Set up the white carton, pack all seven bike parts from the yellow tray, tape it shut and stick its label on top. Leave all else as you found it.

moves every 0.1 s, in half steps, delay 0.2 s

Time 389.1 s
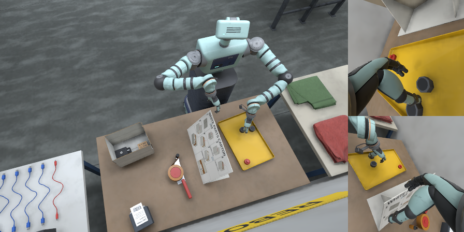C564 R554780402489599513560517422071t513498604i518581605m503581605e475753428 L624852393514599506524491597060t512496605i518424605m503424605e681789456

L499536504
L501516503
hold
L501498503
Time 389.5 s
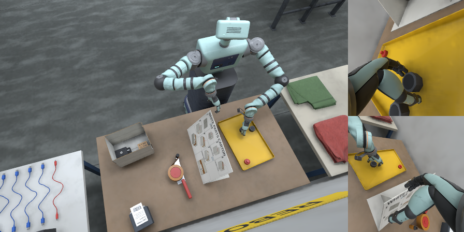C564 R554780402489599513560517422071t513498604i518581606m503581605e475753428 L624863393514599506524491597060t512496605i518424605m503424605e680794457

Le498494495
hold
hold
hold
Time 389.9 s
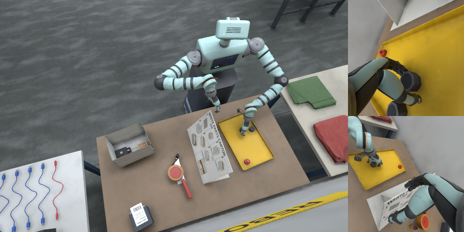C564 R554781402489599513560517422071t513498604i518581606m503581605e475753428 L624863393514599506524491597060t512496605i518424605m503424605e680794457

hold
L499496502
L499494502
hold
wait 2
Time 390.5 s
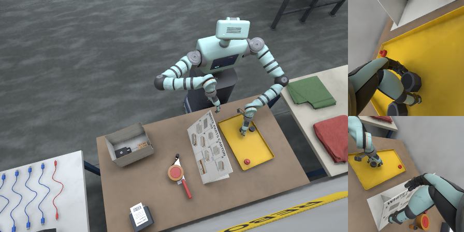C564 R554780402489599513560517422071t513498604i518581606m503581605e475753428 L624863393514599506524491597060t512496605i518424605m503424605e680793457

Rt500505500i500496500m500495500 L501498503t500495500i500505500m501505501
hold
Ri500496500 Lt500495500i500505500m500505500
Rt500506500i500497500 Lt500496500i500505500m500505500
Rt500501500i500499500 Lt500496500i500505500m500505500
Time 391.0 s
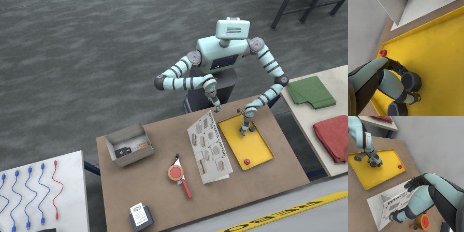C564 R554780402489599513560517422062t513502604i518577605m503577605e475753428 L624863393514599506524491597051t513492605i518429605m504429605e680793457

Lt500496500i500505500m500505500
Lt500496500i500505500m500505500
Lt500496500i500505500m500505500
Lt500501500i501500500m500505500
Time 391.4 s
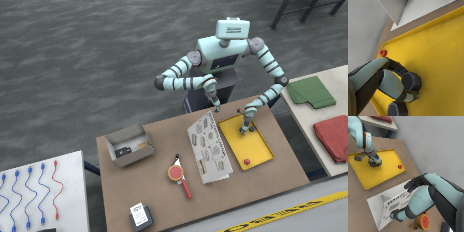C564 R554780402489599513560517422060t513504604i518576605m503576605e475753428 L624863393514599506524491597041t513488605i518434605m504435605e680793457

Li500499500m500505500
Lt500499500i500501500m500501500
Lt501490499i499507499m500502499
Lt501482497i500511498m500503498
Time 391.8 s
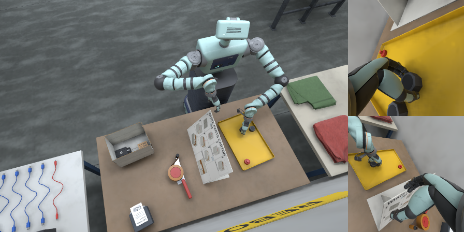C564 R554780402489599513560517422060t513503604i518576605m503576605e475753428 L624863393514599506524491597040t512490605i518435605m504439606e680793457

Lt501485498i500509499
Lt501484497i500510498m500504498
Lt501485498m500505499
hold
